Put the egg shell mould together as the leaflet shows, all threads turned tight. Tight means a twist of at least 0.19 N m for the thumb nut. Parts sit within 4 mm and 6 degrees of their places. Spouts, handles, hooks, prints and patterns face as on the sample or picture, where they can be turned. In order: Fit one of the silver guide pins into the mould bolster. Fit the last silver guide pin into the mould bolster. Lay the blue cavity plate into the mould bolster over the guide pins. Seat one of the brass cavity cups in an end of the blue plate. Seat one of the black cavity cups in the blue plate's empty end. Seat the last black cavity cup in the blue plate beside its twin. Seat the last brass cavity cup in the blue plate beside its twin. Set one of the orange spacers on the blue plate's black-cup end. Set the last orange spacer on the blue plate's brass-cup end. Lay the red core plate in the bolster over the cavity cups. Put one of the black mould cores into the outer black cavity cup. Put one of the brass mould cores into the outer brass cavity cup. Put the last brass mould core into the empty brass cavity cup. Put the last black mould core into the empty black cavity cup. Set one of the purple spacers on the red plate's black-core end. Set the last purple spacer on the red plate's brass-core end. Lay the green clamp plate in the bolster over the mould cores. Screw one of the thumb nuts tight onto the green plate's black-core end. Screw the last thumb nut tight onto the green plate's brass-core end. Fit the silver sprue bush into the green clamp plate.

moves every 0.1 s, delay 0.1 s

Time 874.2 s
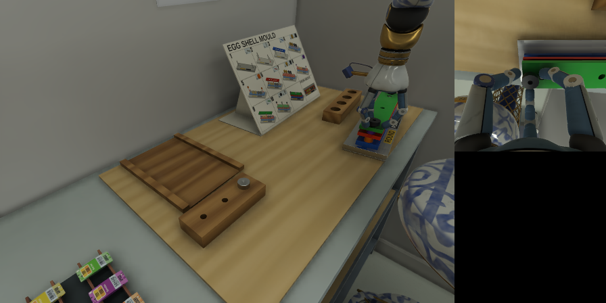C533 R591578400500600500584500554036t500474647i522513647m477513647e578459341

R500500500500454500500
R500500500500454500500
R500500500500454500500e513495504
R500500500500464500500
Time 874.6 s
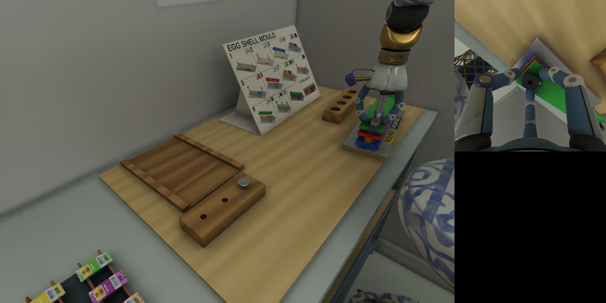C533 R591578400500600500527500596036t500474647i522513647m477513647e586456343

R500500500500484500500
hold
R500499500500500500500
hold
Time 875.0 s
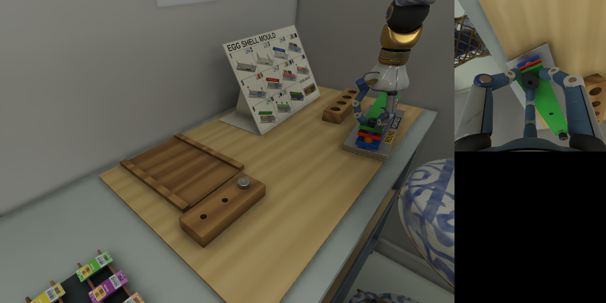C533 R591578400500600500504500600036t500474647i522513647m477513647e587456344

hold
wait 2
Rt500505500i495497500m504498500
hold
Rt500505500i495497500m504498500
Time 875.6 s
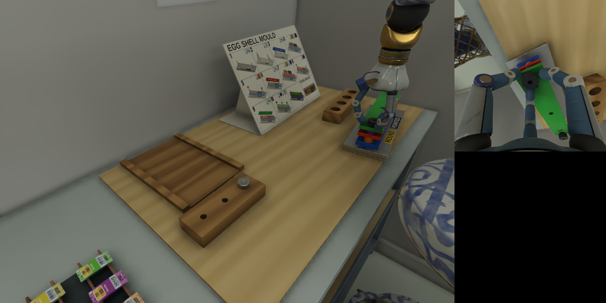C533 R591577400500600500504500600034t500475647i522513647m478513647e587456343

Rt500505500i495497500m504497500
R500500500t500501499i498499499m501499499
Rt500504498i494496497m505497498
Rt500506497i492495495m508496496
Ri492495496m507496497
R500500500500511500500i493496497
R500500500500529500500
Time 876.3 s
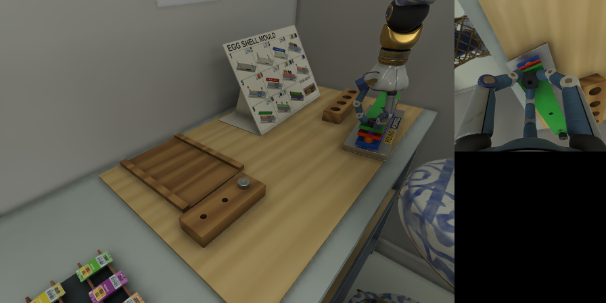C533 R591577400500600500507500600026t500479646i518510647m481511646e586456343

R501500500500542500500t500504499i494497498m505496498
R501500500500546500500t500503499i494499498m503496498
R500500500500547500500i493501498e481508495
R500500500500547500500m502494498
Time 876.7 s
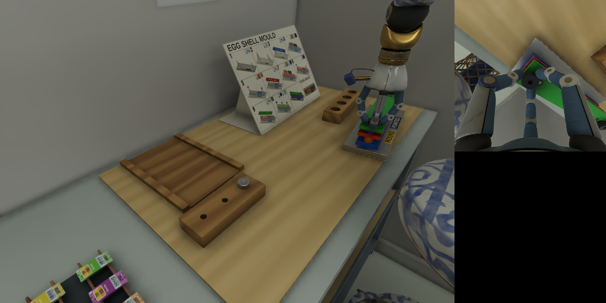C533 R591578400500600500557500582026t500479647i519507647m483512646e582458342

R500500500500546500500t500504498i492500497m504494498
R501500500500546500500i493499498m503495499e479512495
R500500499500547500500m503494498
R500500499500547500500i493498498m504496498
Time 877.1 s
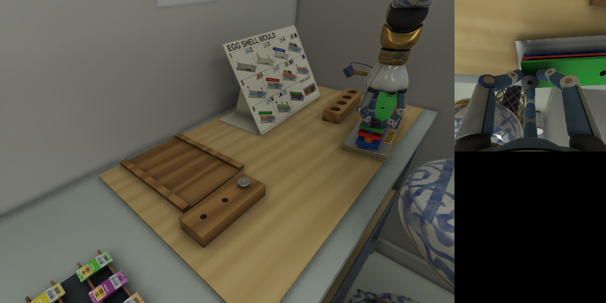C533 R591578400500600500597501525026t500479646i517510646m482511646e573462340

R500500500500546500500t500504499i493499498
R500500500500546500500i492500497
R500500500500536500500e482514497
R500500500500517500500t500503499m503495498
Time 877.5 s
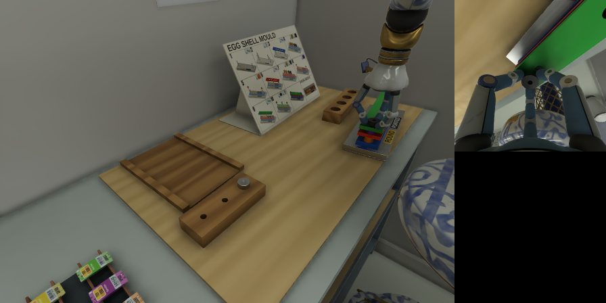C533 R591578400499600500589500455026t500479646i518510647m482511646e564469338

Rt500504498m503493498
Ri491500497
Rt500505498m505493497
Rt500509497i486496494m511492495
